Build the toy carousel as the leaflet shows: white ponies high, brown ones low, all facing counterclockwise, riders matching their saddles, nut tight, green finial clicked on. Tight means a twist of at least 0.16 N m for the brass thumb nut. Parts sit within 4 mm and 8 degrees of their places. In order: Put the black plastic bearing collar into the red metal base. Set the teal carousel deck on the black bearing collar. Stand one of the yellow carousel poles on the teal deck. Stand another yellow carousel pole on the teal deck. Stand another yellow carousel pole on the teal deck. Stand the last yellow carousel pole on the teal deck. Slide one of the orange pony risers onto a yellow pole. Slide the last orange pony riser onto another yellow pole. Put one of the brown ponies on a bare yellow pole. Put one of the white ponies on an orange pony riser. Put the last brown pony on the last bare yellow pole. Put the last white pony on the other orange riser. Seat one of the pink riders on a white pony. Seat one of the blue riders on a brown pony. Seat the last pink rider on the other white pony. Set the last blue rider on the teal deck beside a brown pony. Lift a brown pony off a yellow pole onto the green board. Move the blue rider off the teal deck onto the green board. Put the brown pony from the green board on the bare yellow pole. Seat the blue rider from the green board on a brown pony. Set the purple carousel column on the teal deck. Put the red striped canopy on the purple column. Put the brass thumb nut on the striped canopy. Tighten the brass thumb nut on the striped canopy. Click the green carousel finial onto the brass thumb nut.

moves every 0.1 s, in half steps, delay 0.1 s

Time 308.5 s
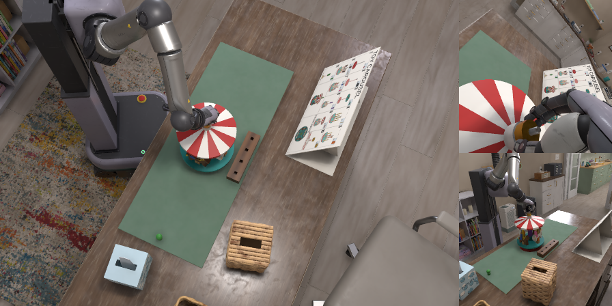C569 R493852411500600500578500563021t512521604i520555605m505556605r491536547e459764446

hold
hold
hold
hold
R500500500498518500500
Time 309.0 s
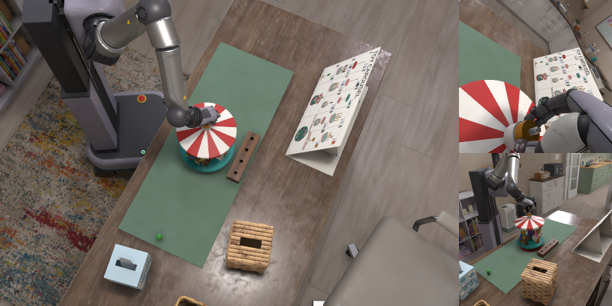C569 R493852411500600500586500551021t512521604i520555605m505556605r491536547e459762449

R498498502498534500500
R498498502500550500500
R498498500500556498500
R498500500500558498500
R498500500500554498500
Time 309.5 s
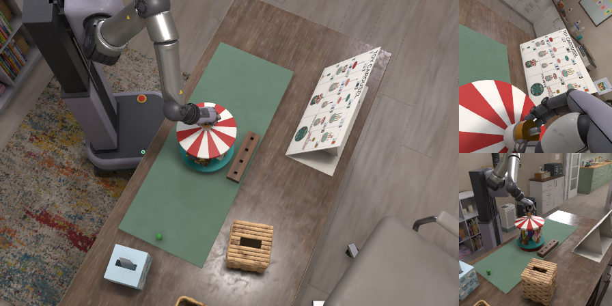C569 R494852411500600500596500528021t512521604i520555605m505556605r491536547e458762454

R498500500500540500500
hold
hold
hold
hold
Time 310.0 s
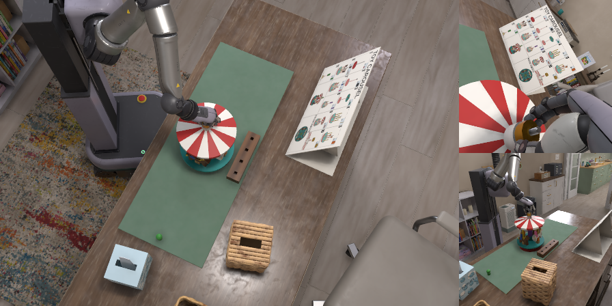C569 R494852411500600500600500507021t512521604i520555605m505556605r491536547e457761459

R498500502t501520494i499489497m500489496
R496502504t502526490i498486495m500486494
R496502506t502527489
R496502506500502500500t503528489i497486495m499484493
R498502504500516500500
R498502504500532500500i498485495
R498502504500546502500
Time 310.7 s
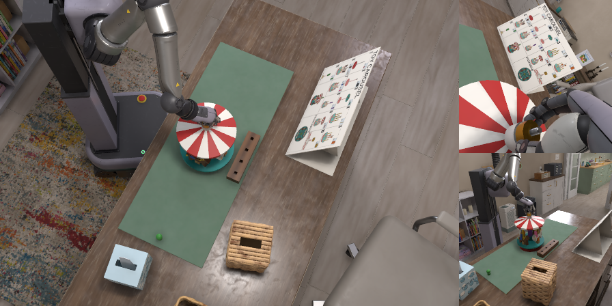C569 R494853411501600500600499503020t510522604i520554605m506556605r491536547e457761460

R496502502500550502500
R496502502500538500500
Rt508528489i497487495
hold
hold
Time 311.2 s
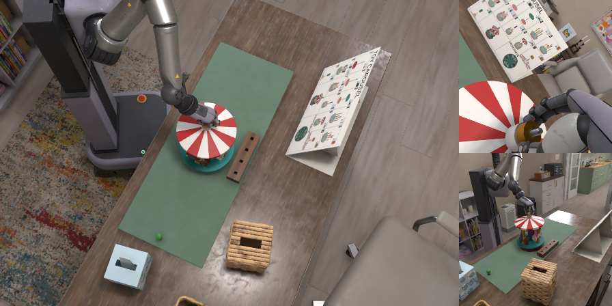C569 R494853411501600500598499478020t507522604i520553605m506557605r491536547e457762467

Rt510528489
hold
hold
Rt505515496i499493498m499491497
Rt499500500i500499500m500499500
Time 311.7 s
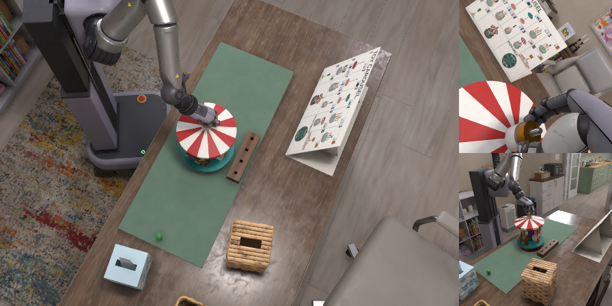C569 R494853411501600500597499477021t508522604i520553605m506558606r491536547e457762468

Rt499498500i500501500m500501500
Rt500497500i500502500m500502500
Rt500497500i499503500m500503500
Rt502493500i500508500m500507500r500499502
Rt503493500i499511499m500509499r500498505
Rt504495500i499510499m499505499r501498506
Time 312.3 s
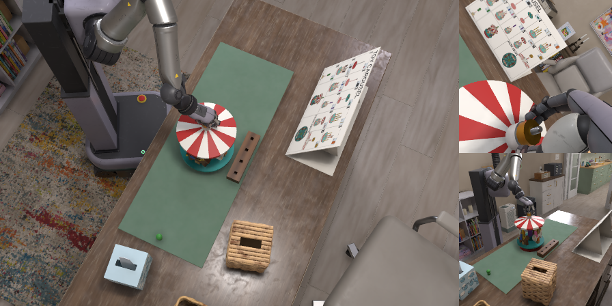C569 R493853411500600500597500477033t508516604i520560606m506564606r491535548e457762468

Rt503498500i499504499m499500499r501499505
Rt502500500i500499500r500500504
R500502502500482502500m500498500
R500500498500450502500
R500500494500420502500t501500500r500500501
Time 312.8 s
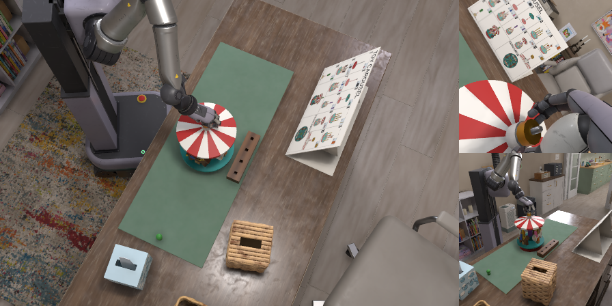C569 R493853411500600500598500481040t512513604i520565605m505566605r491534555e457762467

R498500494500400500500
R498502496500392500500
R496502500500390500500
R498502502500388500500
R498502502502388500500
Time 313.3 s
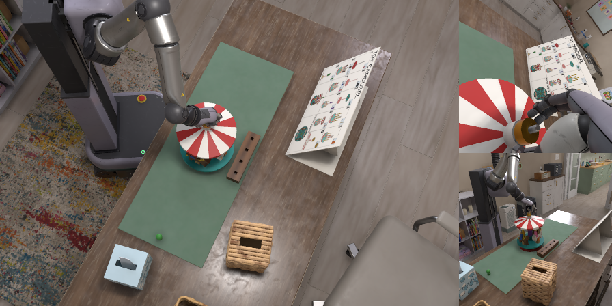C569 R493852410499600499589501546039t513513604i520565605m505565605r491534556e458762452

R498502502502388500500
R498502502502390500500e515524455
R498500502500390500500
R498500502500390500500
R498500502500390500500
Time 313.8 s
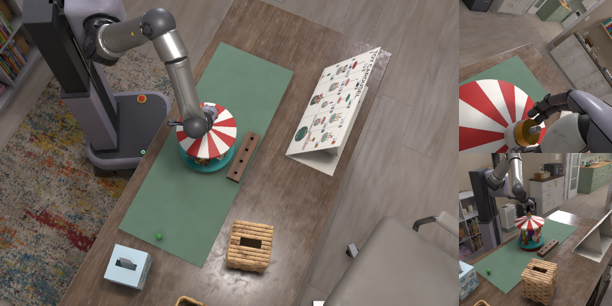C569 R493852410500600500533500595039t513513604i520565605m505565605r491534556e462767441

R500502502500390502500
R500502502500390502500e522526499
R500502502500390502500
R500502502502406500500
R500500502502438500500
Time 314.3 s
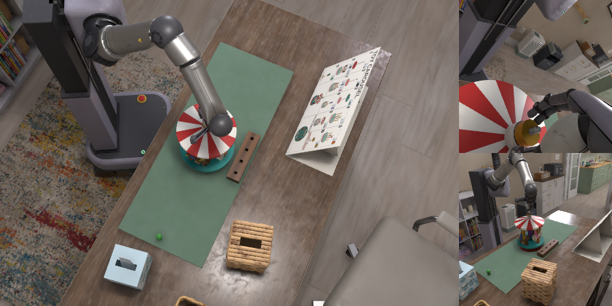C569 R493852410500600499459500591039t513513604i520565605m505565605r491534556e467773440

hold
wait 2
R498502502
hold
Rt500505500i500496500m500495500
R498502504498500500500
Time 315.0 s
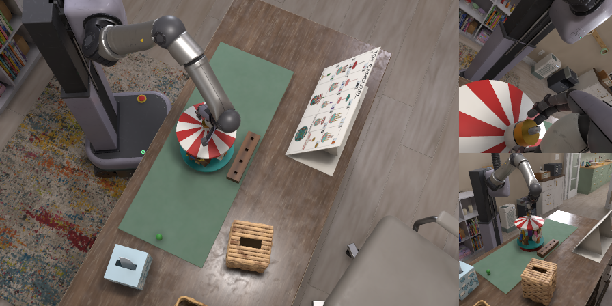C569 R493852410500600500442499582039t513513604i520565605m505565605r491534556e468774441

Ri500496500
Rt500504500i500496500m500495500
Rt500503500i500496500
Rt500503500i500496500m500496500
Rt500499500i500496500m500495500
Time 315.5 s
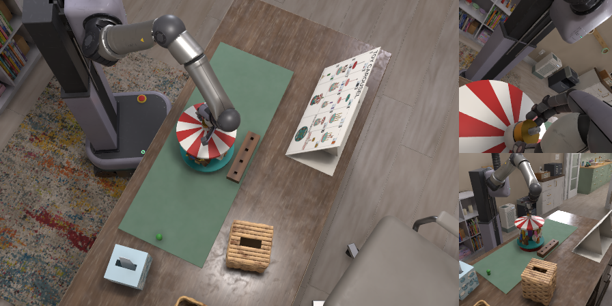C569 R493853410500600500442500582027t513519604i520559605m505558605r491534556e468774442

Ri500496500m500501500
Rt500506499i500499500m500498499
Rt501517496i499494498m500493497r500500498
Rt502525492i498490496m499488495
Rt502519495i499491498m499491497r500500497
Ri499490498m500490497
Rt502519495r500500498
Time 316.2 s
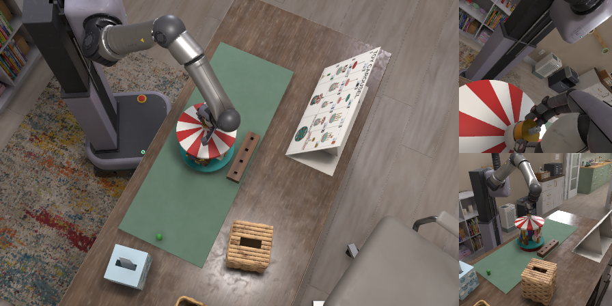C569 R493853410500600500442500582022t513521604i520556605m504556605r491534553e468774442

Rt502520494i498490497r500500498
Rm500490496r500500498
R496502500500510500500t502521493r500500498
R496502500500526500500r500500498
R496502500500540498500t502522493i499489497m499489496r500501498
R498502502500550498500t503524492i499489496m499488495r500501498
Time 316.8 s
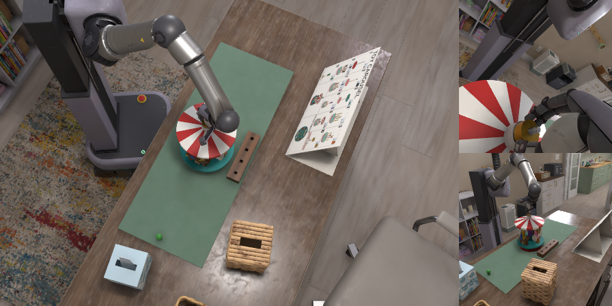C569 R493853410499600500448500585022t512521604i520555605m506556605r491534550e468774441

R498500502500544498500t505526491i498487496m499487495r500501498
R498500502500530500500t507526490
Rr500501499
Rt510526490m500487494
hold
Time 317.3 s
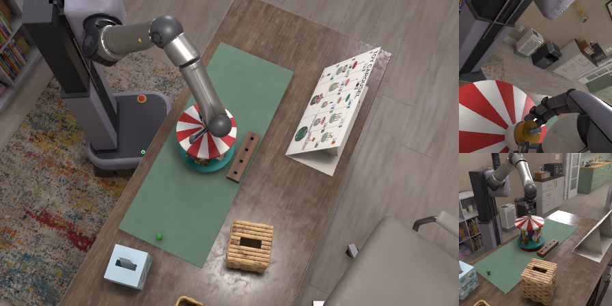C569 R493853410500600500468500595020t508522604i520554605m505556605r491536547e467773440

hold
R498502504500512498500
R498504504500524498500t511526490i498488495m499486494e486486495
R498504504500534498500
R498502502500536500500
R498502502500528500500t512527490
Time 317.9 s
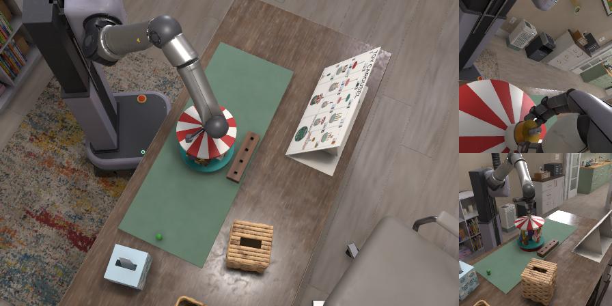C569 R493853410501600500479500598020t508522604i520554604m506556605r491536547e466772439

hold
Rt514527490
hold
hold
Rt508514496i499494498m499493497
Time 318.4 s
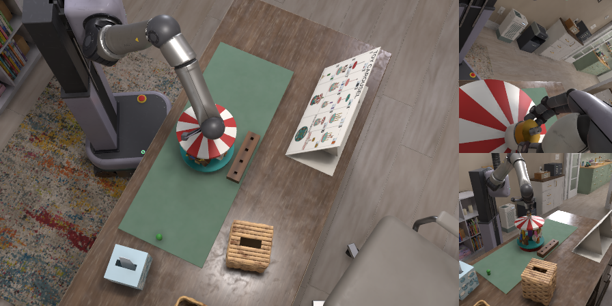C569 R493853410500600500488500599021t508522604i521554604m505556605r491536547e465771439

R500500504t499500500i500499500m500499500
Rt500498500i500501500m500501500
Rt500497500i500503500m500503500
R500498502t501497500i500504500m500504500
R500492502t502493500i500509500m500508500r500499502
R500480502t504485500i500516501m500515500r500499504
R498468502t504486500i499516500m500515500r500499504
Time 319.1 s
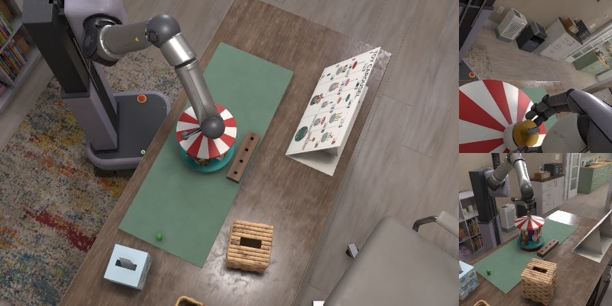C569 R493852410500600500489500599034t508515604i521561605m506562605r491535548e465771439

R498458502i499511500r500499505
R498454502t502496500r500499504
R500466502r500499504
R500480502
Ri500501500
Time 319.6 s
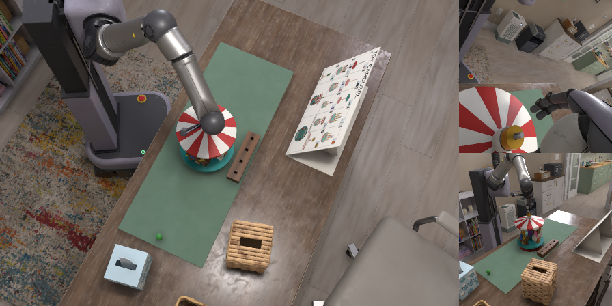C569 R493844410501600500489500599059t512503604i520575605m506575605r491534555e463768441

hold
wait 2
Rt500498501i499502501m499496499
Rt501494501i497507501m499482493
Rt501490500i495510500m499465475
Rt500489499i494510498m500467463
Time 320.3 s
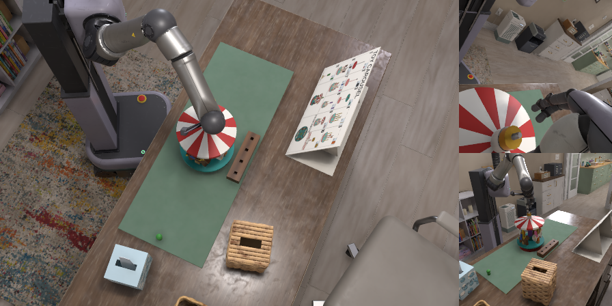C569 R493844410500600500489500599061t512499605i518581606m505564601r491534555e462768441

Rm501480469
hold
Rm500498494
Rm500500495
hold
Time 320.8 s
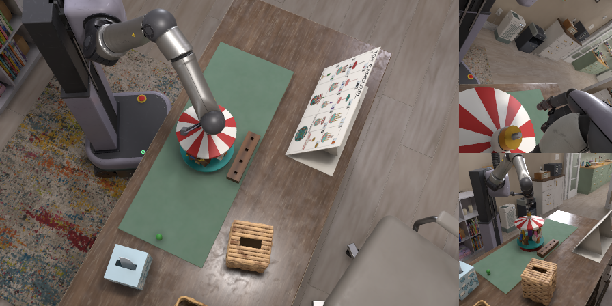C569 R493844410500600500489500599059t512490603i513588604m505536565r491534555e462768441

hold
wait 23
R491492485500488500500t500507501i499497501
R482488469500472500500t500516501i499488501
R469498442500452500500i500488501
R461518422500438500500t500512500i500489500
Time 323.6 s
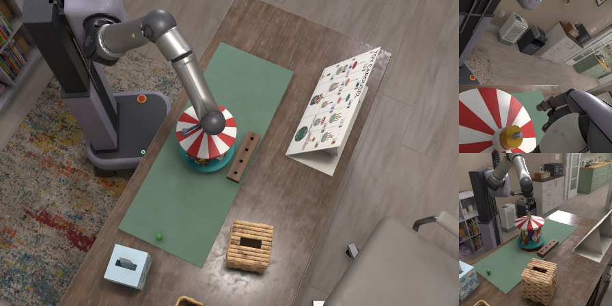C569 R493843409500600500484500599051t512497604i512584605m505537562r491534555e462768440

R452542403500428500500t500505500i500490500
R448560393498424500500t500505500i500496500e531562454
R444572389498422500500i500496500e546580467
R443576386498422502500t500505500i500498500e551592479
R443578386498422502500t501513499i501488499m500500498r500500498e549598481
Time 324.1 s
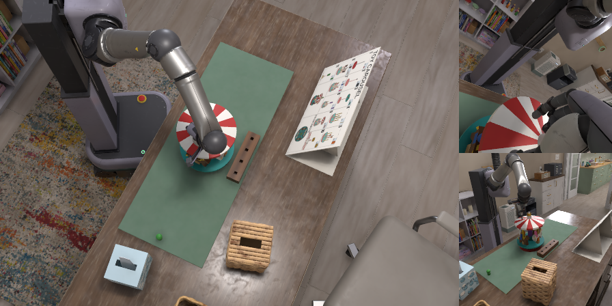C569 R484850390501600500442500581032t512509604i512570606m505537562r491534555e466777431

R443578386498422502500t501504500i501495500m501500500r501500500e541600480
R443580386500422500500t500497500i500501500m500500501r500500501e533604482
R443580386500422500500r500500501e525606481
R443580386498422500500e517604479
R443578384498420500500e507600478
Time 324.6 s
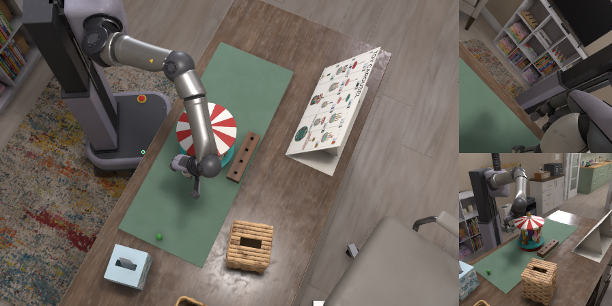C569 R473865368500600501409500542026t513512604i513566605m505537562r492534556e474798426

R443578384498420500500e498594470
R443580384498420500500
R445582387498422500500
R444584391498422498500
R450584399496422498500
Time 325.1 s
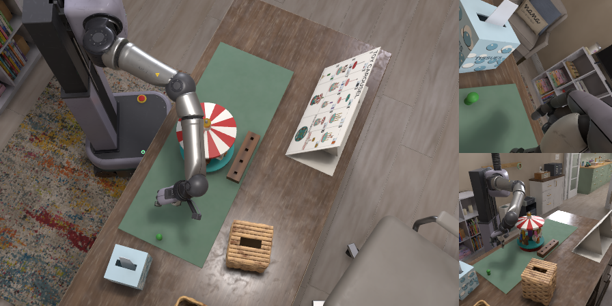C569 R462881346500600501400500490029t512511604i513568605m505537563r492534556e474816420

R455584409496424498500
R466582430496436498500
R477578451498454498500
R488558473498472498500
R495534488
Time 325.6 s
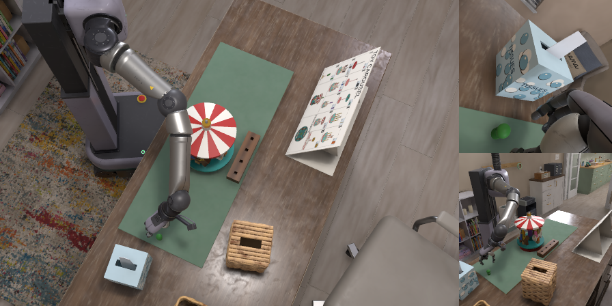C569 R454897329500600501415500447029t512511604i513568605m505537563r492534556e467825412

hold
hold
hold
hold
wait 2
R502502500
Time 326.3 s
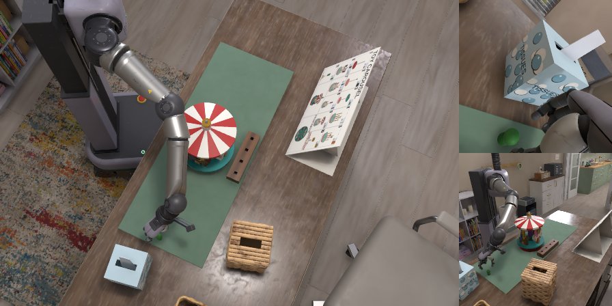C569 R453901327500600500419500442029t512511604i513568605m505537563r492534556e466827410

hold
hold
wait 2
R498518502t500506500i500495500
R498536502
R498550502t500506500i500495500
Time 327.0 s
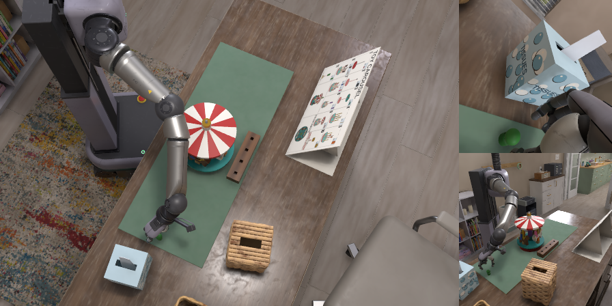C569 R454901327500600500419500442028t512511604i513567605m505537563r492534556e466828410

R500552502t500505500i500495500
R500542502t500504500i500494500
R500532502t500504500i500494500
Rt500504500i500494500
Rt500504500i500494500
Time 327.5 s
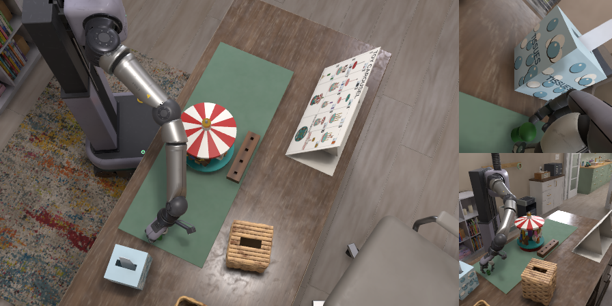C569 R454910327500600500419500442016t513519605i513558606m505537563r492534556e463834409

Rt500504500i500494500
Rt500505500i500494500
R500502500500500502500i501494500
Rt500500499
Rt500504499i501495498m500500499
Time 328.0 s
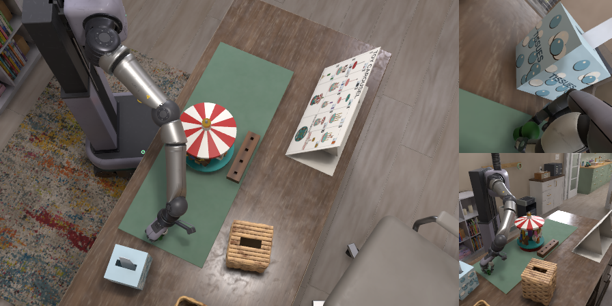C569 R454911327500600500419500442007t513524605i513551606m505537563r492534556e462835409

Rt501509497i501491496m500500497r500500498
R500498502t501513497i501489496
R502474506m500500497r500500497
R505446512500504500500m500500497
R518416537500512500500r500500498
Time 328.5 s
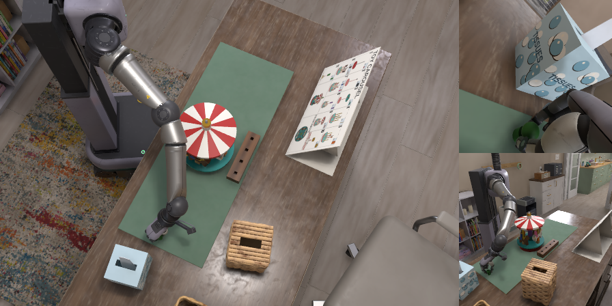C569 R454910327500600500419500442005t513525604i513549605m505537560r492534553e462835409

R530398566498520500500i502489496m500500497r500500498e567408560
R544390595500528500500
R554386611500532500500m500500497r500500498
R557388622500534500500
R561390628500536500500m500500498r500500498
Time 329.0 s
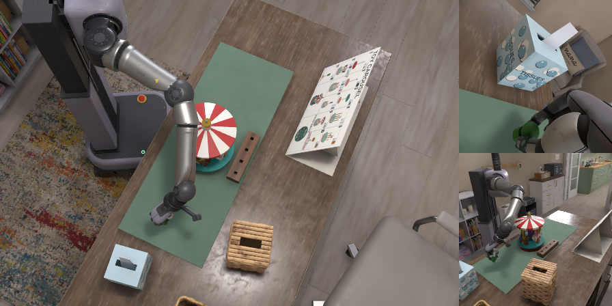C569 R460892339500600500412500452005t513525604i513549605m505537556r492534551e474819421

R560392632500536500500
R562392634500536500500m500501498r500501498
R562394634500536500500
R562394634502536500500
R562396634502536500500
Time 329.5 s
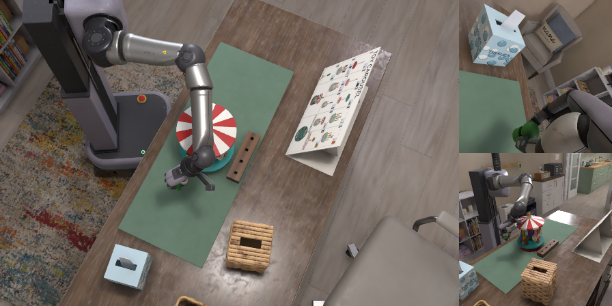C569 R472870364501600499403501474006t513525604i513549605m505538553r492534548e481806443

R562396634502536502500t502511497r500501499
R562396634502536502500
R562398634502536502500
R560404632502536500500
R559418626500534500500
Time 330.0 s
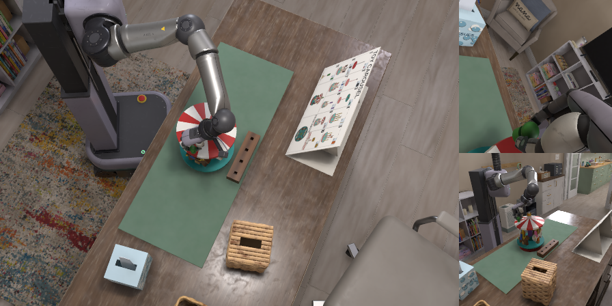C569 R484850389501600499400501498006t513525604i513549605m505538553r492536547e480796461

R550452607500528500500
R539488584502520502500
R523508555502512502500
hold
hold
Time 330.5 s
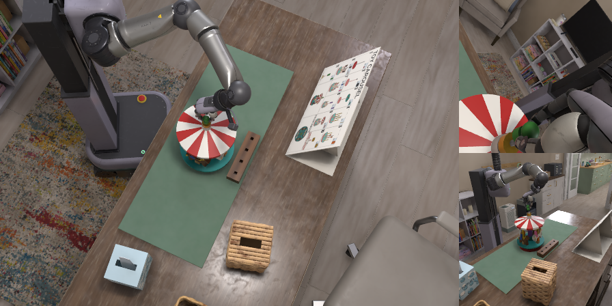C569 R493841409500600499401501515006t513525604i513549605m505538553r492536547e478793470

hold
hold
R500502502
hold
hold
R496502502502500502500
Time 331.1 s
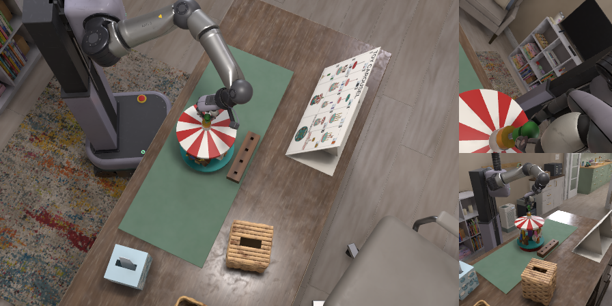C569 R494841410500600500401500516006t513525604i513549605m505538553r492536547e478793471

R494502504
R494504506502500504500
R494506506502500506500
R496508504
R496510502
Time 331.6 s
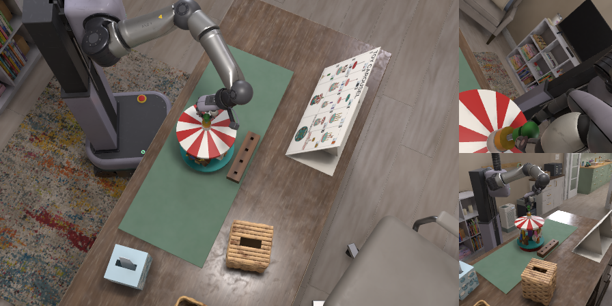C569 R493842411498600501401497516006t513525604i513549605m505538553r492536547e478794471

R498510502
R498512502
R498512502
R498516502
R498516502
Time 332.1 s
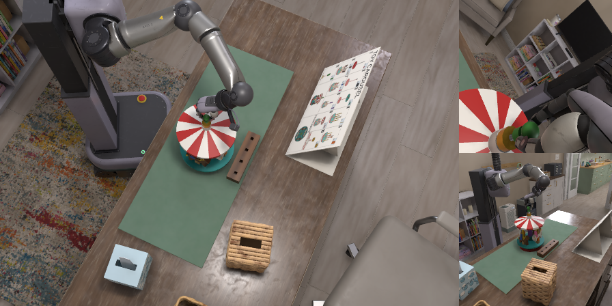C569 R493844411497600501401496516006t513525604i513549605m505538553r492536547e478795470

R498514502
R498510502
hold
hold
R498506502t501515495i502487495
R498508502t502524490i504478489m500499501r500500501
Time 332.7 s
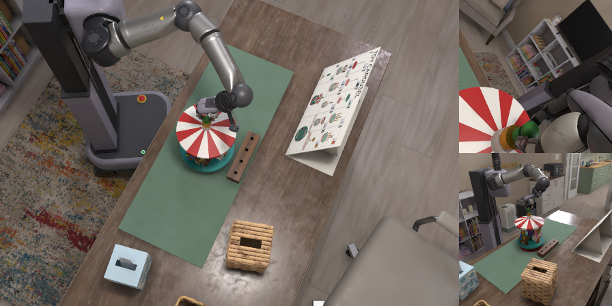C569 R493846411497600501401497516006t513525604i513549605m505538553r492536547e479796470

R498510502t504530486i506472484
R498514504t504530486
R498516502m500500499r500501500
R498518502
R498520502
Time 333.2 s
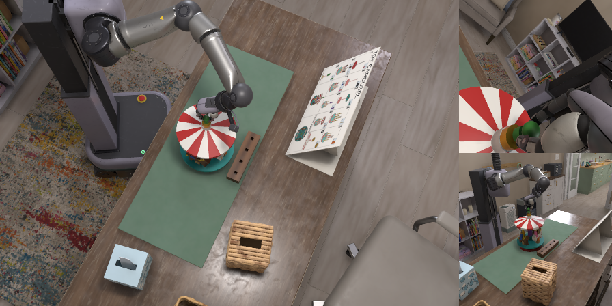C569 R493846411497600501401497516004t513527604i513548605m505537553r492536548e479796470

R498520502
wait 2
R498514502
R498506502
R498502502
R498498502
R498496502
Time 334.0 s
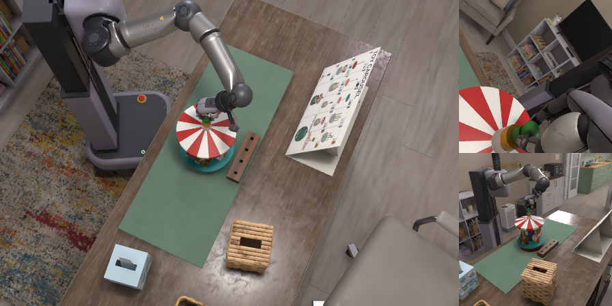C569 R493846411497600501401497516004t513526604i513548605m505537553r492537547e479796471

hold
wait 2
Rt501516495i503485494
R498496502t500501500i500499500
R498494502t500499500i499501500
R498490502t500498500i499502500
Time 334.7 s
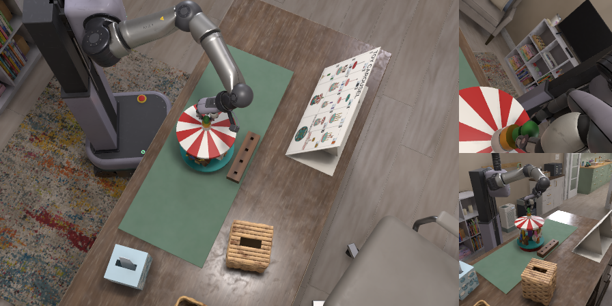C569 R493846411496600501401496516005t514525604i514549605m505537553r492537547e479796471

R498474502t500497499i499503499
R494454502t500493499i500508499m500500502r500499502
R475434490t500485500i500518499m500499506r500498505
R451424475t500480500i500524499r500498506
R419428455t500486500i500517500m500500505r500499505
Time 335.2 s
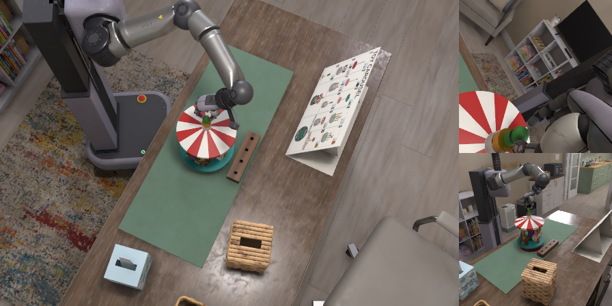C569 R492840410497600501401496516019t513517604i513559605m505537555r492535549e478793470

R395440442m500500504r500499503
R384456435m500500504
R384466437r500500501
R395476444r500500501
R411482453
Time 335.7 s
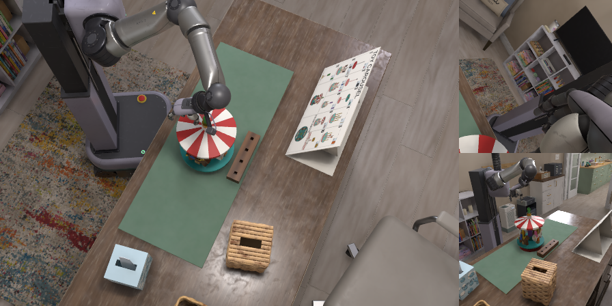C569 R474828399497600502401497516041t513503604i513576605m505536562r492534555e475784467

R440490468e495486480
hold
hold
R496500502
hold
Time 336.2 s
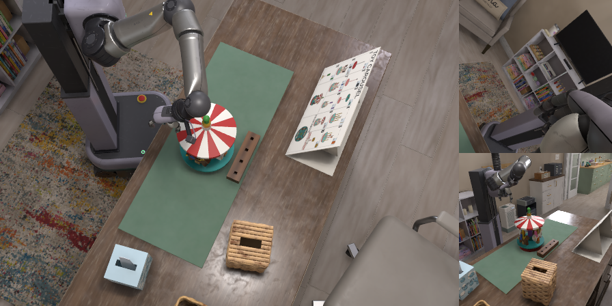C569 R463825393497600502401497516041t513503604i513576605m505536562r492534555e474781464

hold
hold
hold
hold
hold
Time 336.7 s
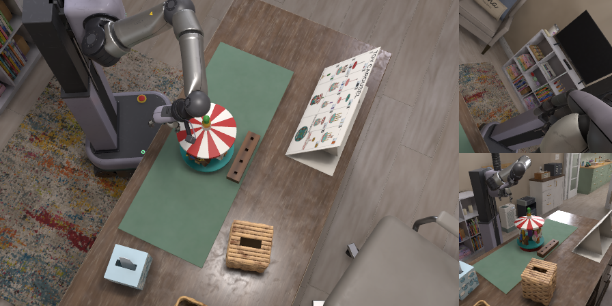C569 R463825393497600501401496516041t513503604i513576605m505536562r492534555e474781464

hold
hold
hold
hold
hold
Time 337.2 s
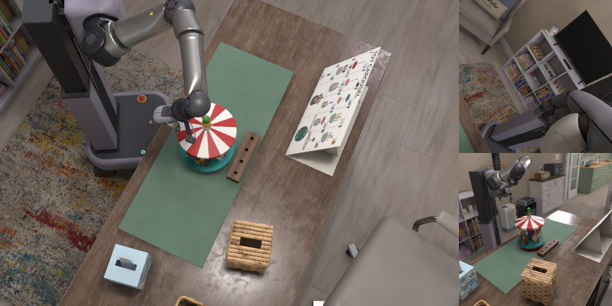C569 R463825393497600501401496516041t513503604i513576605m505536562r492534555e474781464

done
